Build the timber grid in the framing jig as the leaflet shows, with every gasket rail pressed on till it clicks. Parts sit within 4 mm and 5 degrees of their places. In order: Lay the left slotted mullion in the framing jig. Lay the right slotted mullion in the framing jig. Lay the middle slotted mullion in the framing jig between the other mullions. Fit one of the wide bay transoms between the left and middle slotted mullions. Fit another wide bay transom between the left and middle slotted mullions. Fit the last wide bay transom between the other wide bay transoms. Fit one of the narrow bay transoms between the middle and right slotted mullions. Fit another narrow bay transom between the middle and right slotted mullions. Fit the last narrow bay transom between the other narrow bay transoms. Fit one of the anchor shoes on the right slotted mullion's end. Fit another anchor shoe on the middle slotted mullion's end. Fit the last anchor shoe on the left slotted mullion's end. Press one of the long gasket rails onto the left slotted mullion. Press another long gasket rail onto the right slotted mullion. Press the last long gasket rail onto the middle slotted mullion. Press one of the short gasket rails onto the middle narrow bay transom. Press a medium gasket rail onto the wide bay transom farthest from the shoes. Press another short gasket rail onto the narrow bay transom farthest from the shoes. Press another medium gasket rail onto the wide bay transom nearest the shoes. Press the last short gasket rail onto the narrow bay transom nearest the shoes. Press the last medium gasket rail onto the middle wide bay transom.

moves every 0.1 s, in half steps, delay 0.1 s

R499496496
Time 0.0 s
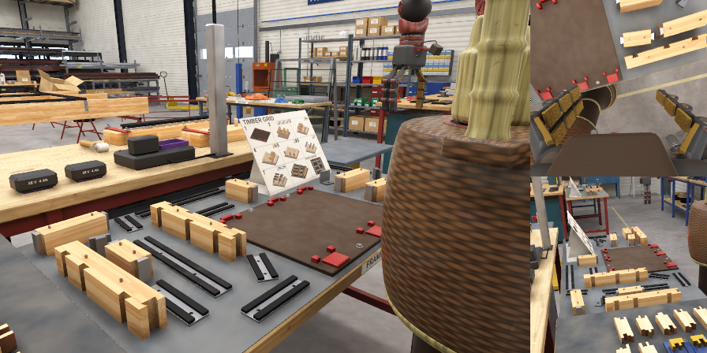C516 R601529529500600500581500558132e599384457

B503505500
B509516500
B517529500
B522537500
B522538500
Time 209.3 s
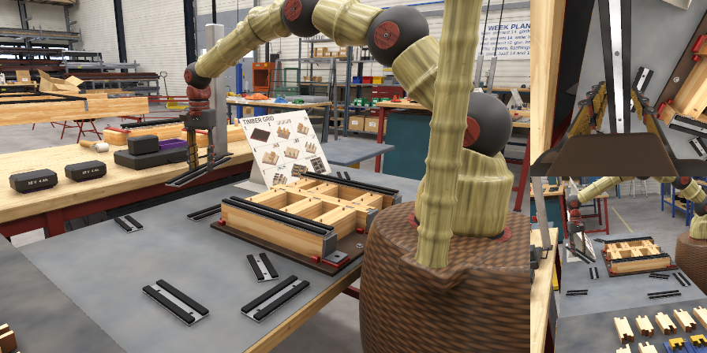C516 R450574544499600501595501468045e525468481

R593488472500464498500
R593494472500462498500
R592494470500462500500
R591494473500464498500
R593494472500464498500
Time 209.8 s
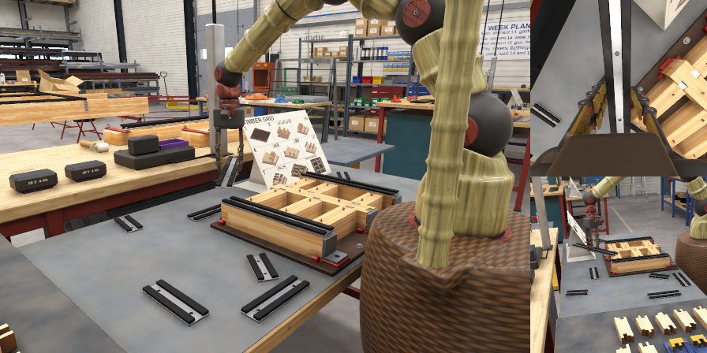C516 R473573537498600501600502502045e540452474

R590496471498464498500
R592496470498464498500
R591494473500464498500
R593494472500462500500
R592494470500462500500
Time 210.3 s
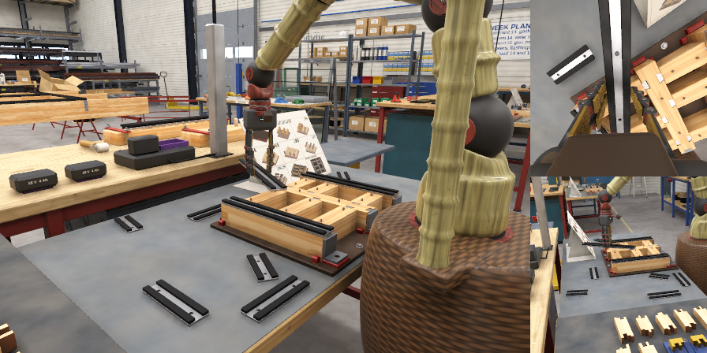C516 R497573529499600501593501536045e553442467

R592494470500464498500
R591496473500464498500
R591498473500464498500
R595500472500466498500
R596506470500468498500
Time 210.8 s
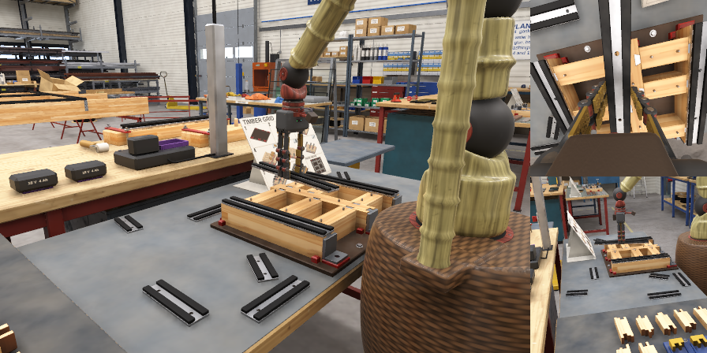C516 R520573522499600501576501565045e567435459

R590516471500478498500
R579526475500490498500
R550530486
R519528495
R502516500
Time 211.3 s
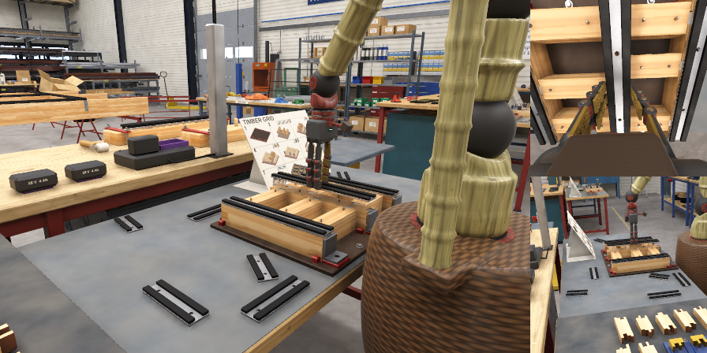C516 R539580516499600500566500575045e576432455

hold
hold
hold
hold
hold
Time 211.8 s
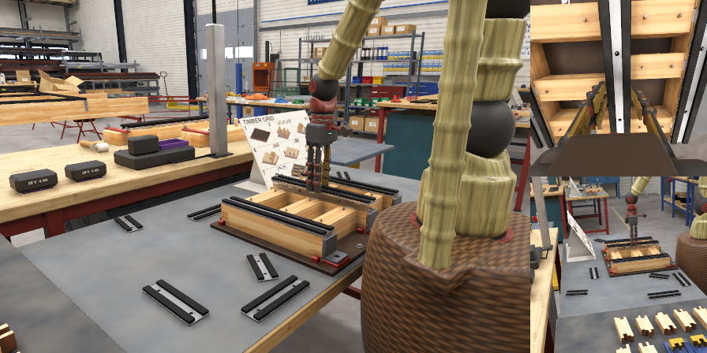C516 R539581516500600500567500575045e575433457

R500498502
R500498502
R500496502
hold
hold
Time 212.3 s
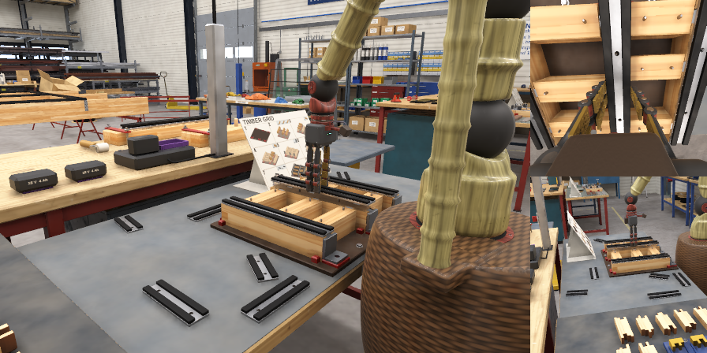C516 R539582517500600500567500575045e574434457

hold
R502498498
R501502496
R501506496
R502506498
R502506498
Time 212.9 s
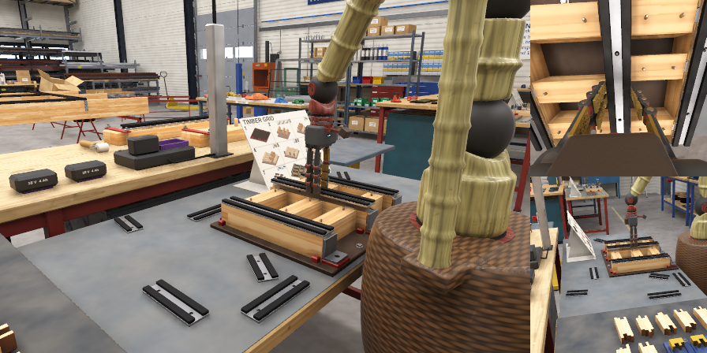C516 R538583516500600500567500575045e574434458

R502504498
R502506498
R502506500
R502508500500498500500
R502506500
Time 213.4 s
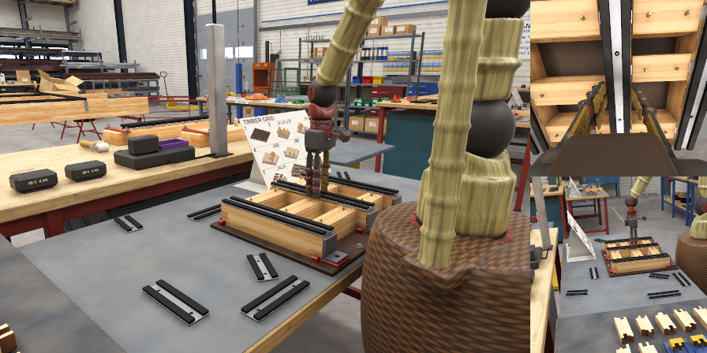C516 R538586516500600500567500575045e573435459

R502508498
R504514499
R504518499
R504522499
R502524500
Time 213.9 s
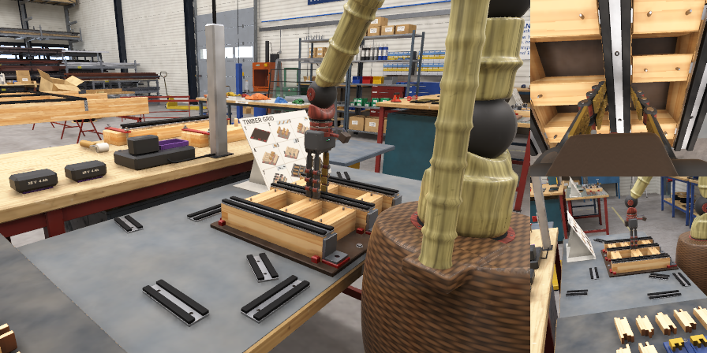C516 R538586516500600500566499575045e572436460

R502496500
hold
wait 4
R502498500500500500512
hold
hold
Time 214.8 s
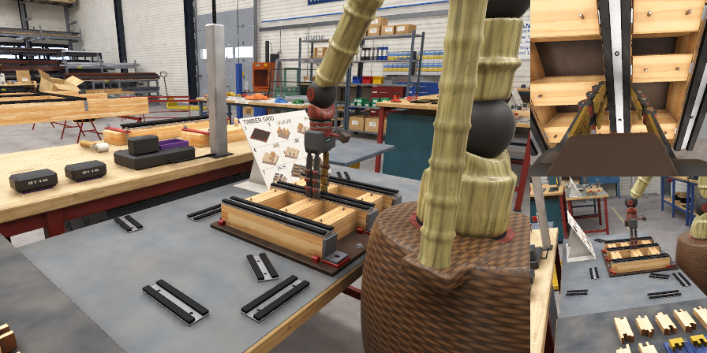C516 R538586516500600500566499575045e572436460

hold
hold
hold
hold
hold
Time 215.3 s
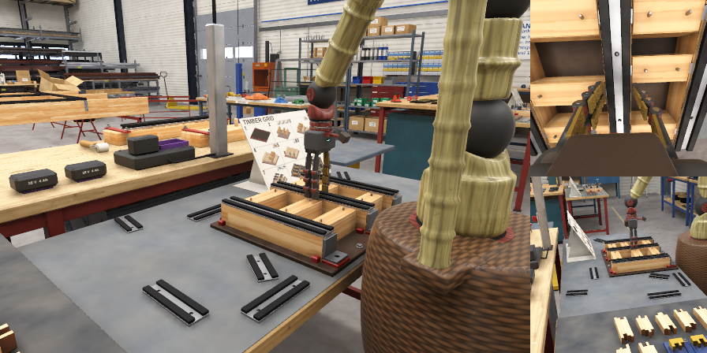C516 R538586516500600500566499575057e572436460

R502488500
R503472504
R510458523500502502505
R523460555500506500500
R534468584498512500500
R539482599498518500500
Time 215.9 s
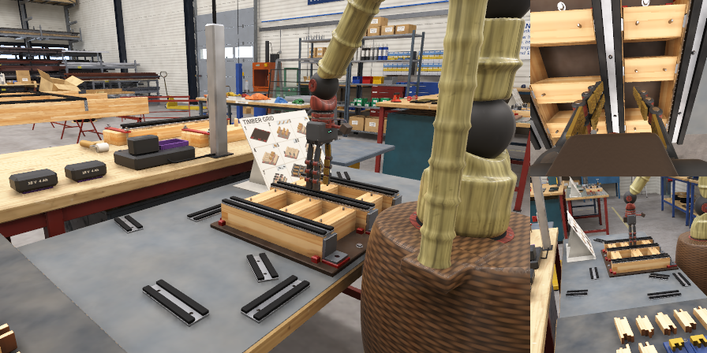C516 R540579522500600501568500574057e575434459

R540490605500524500500
R542494605502526500500
R541496603502526500500
R539496603502528500500
R539498603502528498500
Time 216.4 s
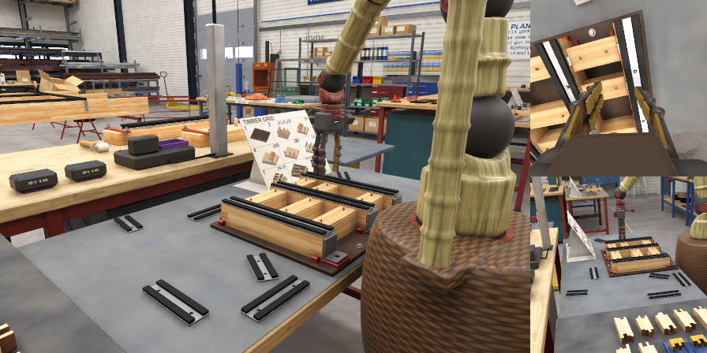C516 R550577549499600499581501559062e577439475

R540498605502526498500
R539498603502526500500
R539498603504528499500
R539498601504528499500
R539498601502526500500
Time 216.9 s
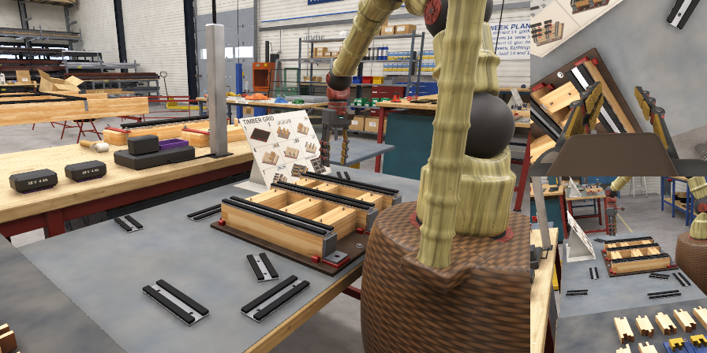C516 R561577577499600499593501536062e580449492

R539496603502526500500
R537496603502528498500
R537498601504528497500
R537504599504526499500
R536512597502526500500
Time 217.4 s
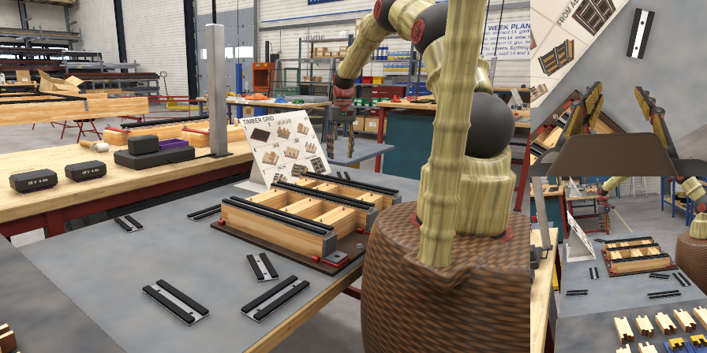C516 R571577605500600499599500512062e584465510

R534522594502524500500
R530538584504520499500
R523556563504512499500
R515562540
R507552515
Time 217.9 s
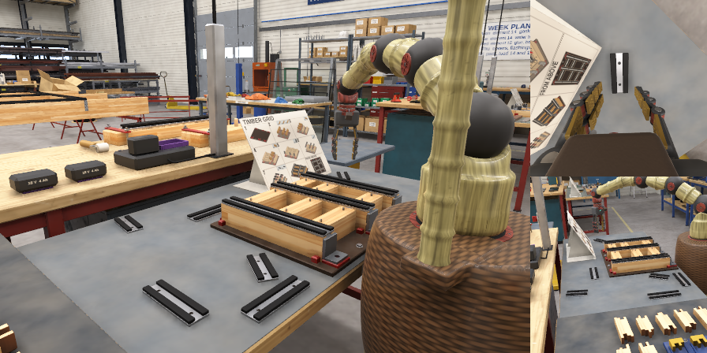C516 R580586628499600499600501493062e588492526

R500532502
R497510494502500500500
R497500494
hold
hold
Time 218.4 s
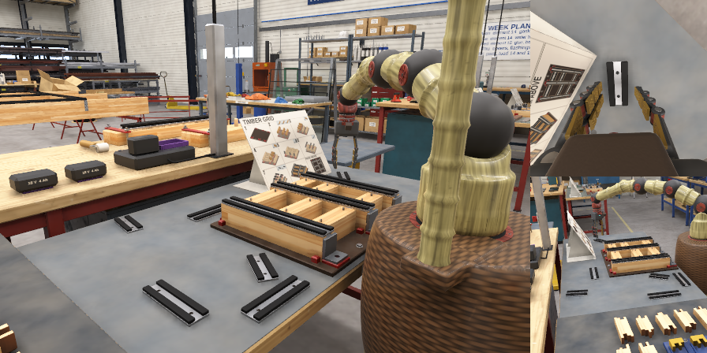C516 R580594631500600500600500493062e588500529

hold
hold
R499494492
hold
hold
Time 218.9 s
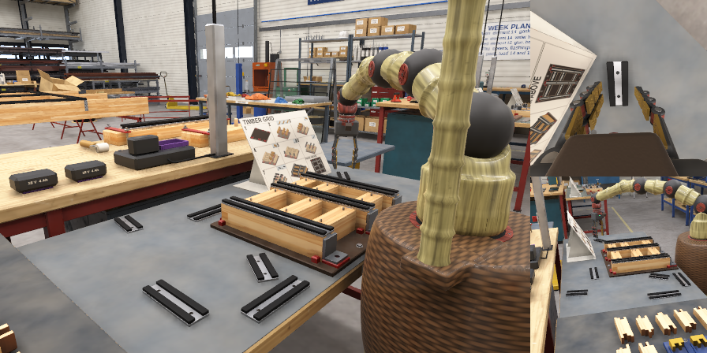C516 R580595631500600500600500493062e588499529

R499494494
hold
hold
R499508496
R499530496
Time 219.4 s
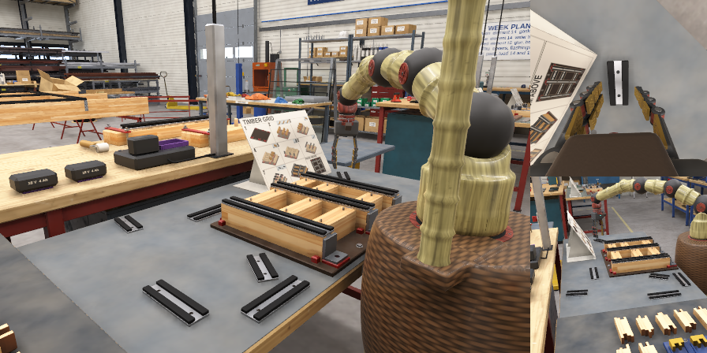C516 R580594631500600500600500493062e588499528

R499542496
R499540496
R499524496
hold
hold
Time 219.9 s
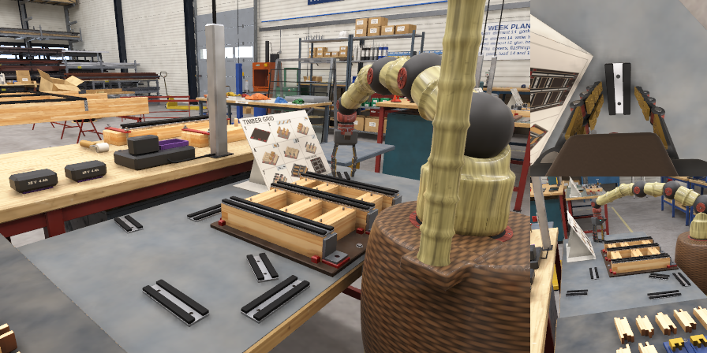C516 R580604631500600500600500493062e588504530

R499494496502500500471
hold
hold
R501496496
hold
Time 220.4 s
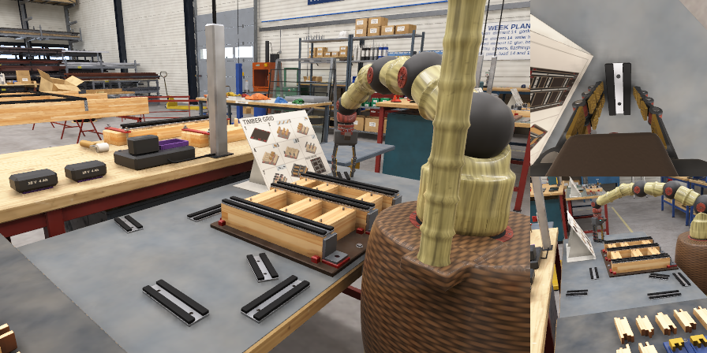C516 R580604631500600500600500493053e588504529

hold
hold
hold
hold
hold
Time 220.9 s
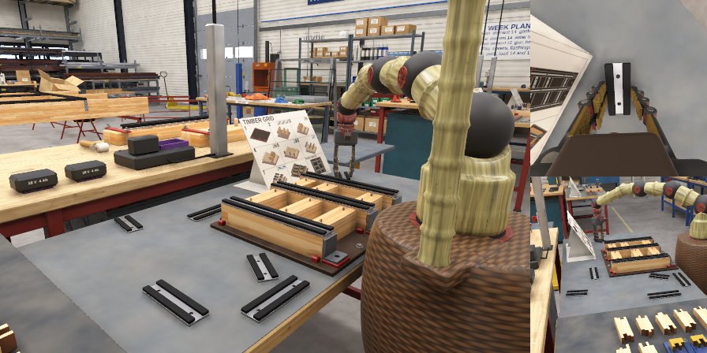C516 R580604631500600500600500493045e588504529

R499476496
R499452494500502500500
R498420490500504502500
R494404479500506500500
R488398462500512500500
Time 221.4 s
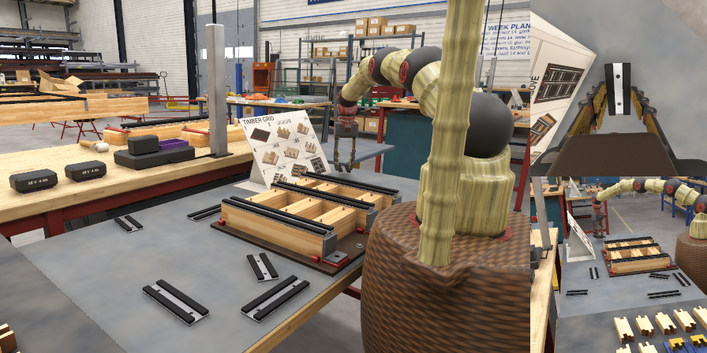C516 R580593630499600501600501491045e588498528

R478404443498518500500
R471422424498520500500
R465442409498520500500
R461464399498522500500
R460478395498522500500
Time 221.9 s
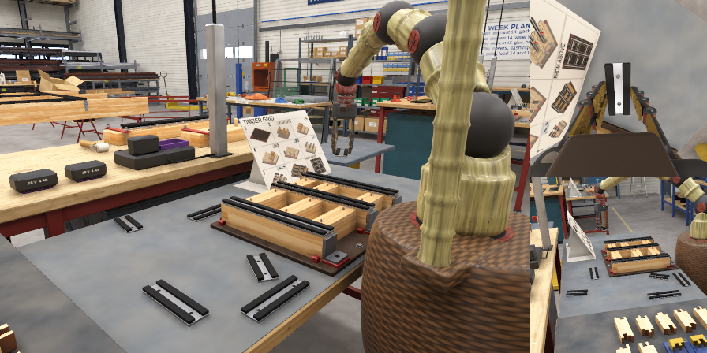C516 R573574612499600501597501475045e586470515

R460490393498520500500
R460494393498520500500
R460496393496522501500
R458496391496522501500
R458496393498522500500
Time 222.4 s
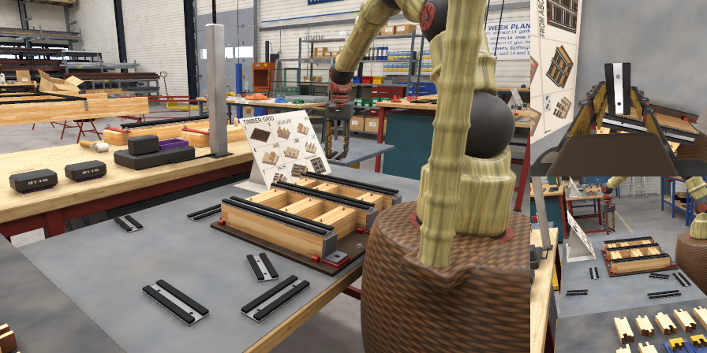C516 R563573585499600501590501456045e582452496

R460494393498520500500
R460494393498520500500
R460498393498522500500
R458502393498520500500
R458506395498518500500
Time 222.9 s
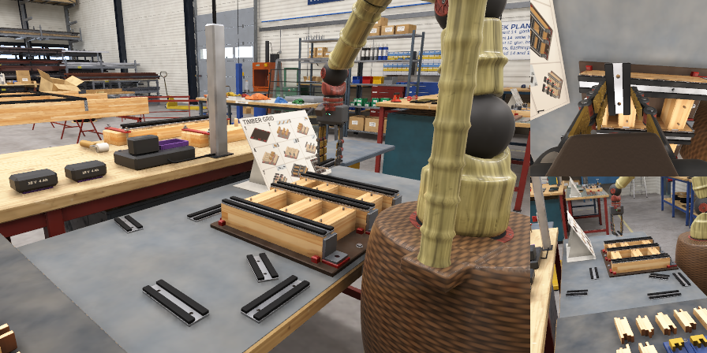C516 R552573557499600501580501440045e578440479

R464516405498512502500
R470526420498506502500
R484532450
R495530481
R500518498
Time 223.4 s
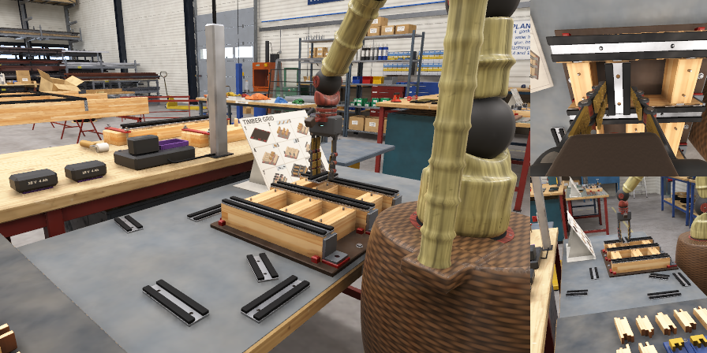C516 R544579537499600501575501434045e575437468

hold
hold
hold
hold
Re498516500
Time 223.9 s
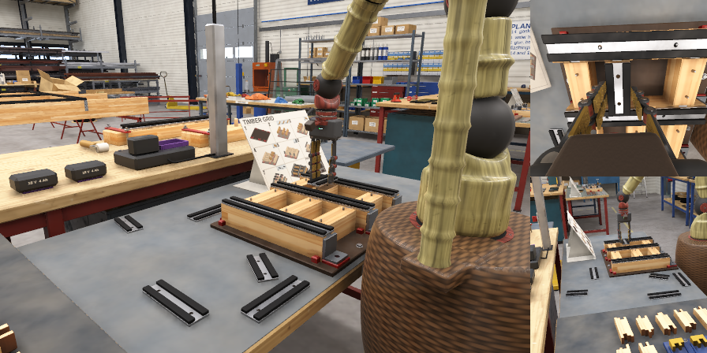C516 R544581538499600500575501434045e575438469

hold
hold
R502500498500502500500
R502504500500502498500
R500508502
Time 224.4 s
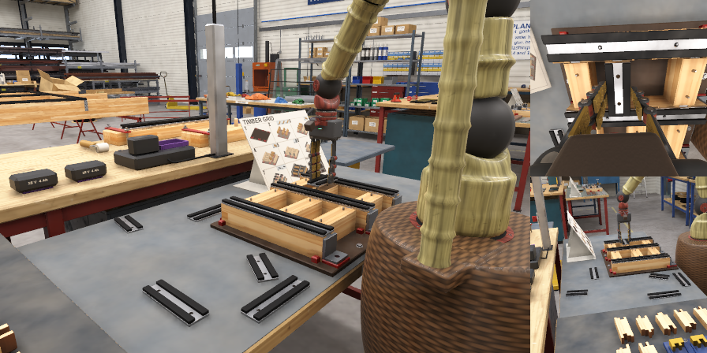C516 R544582538499600500575501433045e575439469

R500506502
R500506500
R502506498
R502506498
R502506498
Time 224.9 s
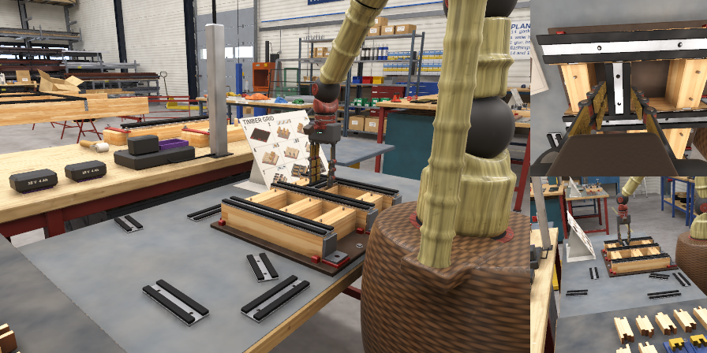C516 R544584538500600500575500433045e574440471

R502508500
R502508500
R502508498
R500514498
R500518498
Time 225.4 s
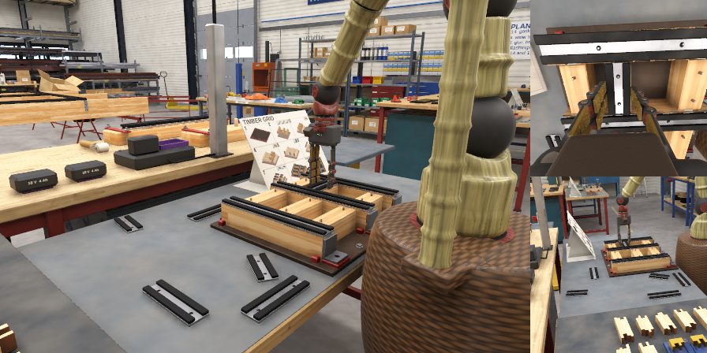C516 R544586538500600500575500433045e574441472

R502524498
R500498500
hold
hold
hold
